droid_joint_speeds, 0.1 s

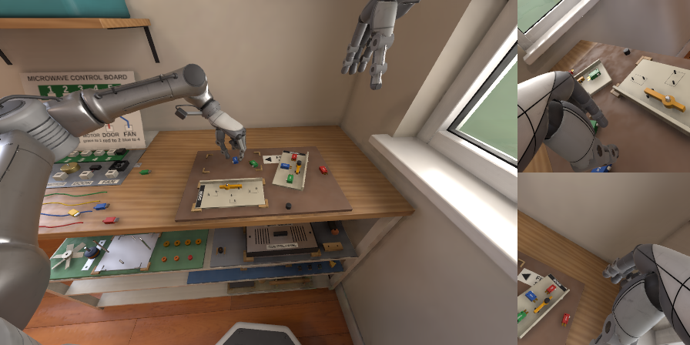R joints 111 69 -61 99 -88 97 -124, 537 -166 338, 0 0 -100, 100 0 0, 104, tips 9 -10 133, 25 112 135, 7 113 135, -11 113 131. L joints 82 58 -64 97 126 -72 -48, 608 125 69, -5 -2 -100, 22 97 -3, 15, tips 15 -29 134, 16 -73 135, 7 -47 80, -11 -44 71. Torso joints 531. Camera 139 6 417, 75 5 -66, 7 -100 0

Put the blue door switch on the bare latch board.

[0.01, -0.01, 0.00, -0.02, 0.00, 0.01, -0.01, 0.00, 0.000, 0.000, 0.000, 0.000, 0.000, 0.000, 0.000, 0.000, 0.000, 0.000, 0.000, 0.000, 0.20, 0.18, -0.46, 0.25, -0.65, 0.79, 1.29, 0.86, 0.000, 0.000, 0.000, 0.000, 0.000, 0.000, 0.000, 0.000, 0.000, 0.000, 0.000, 0.000, -0.008]
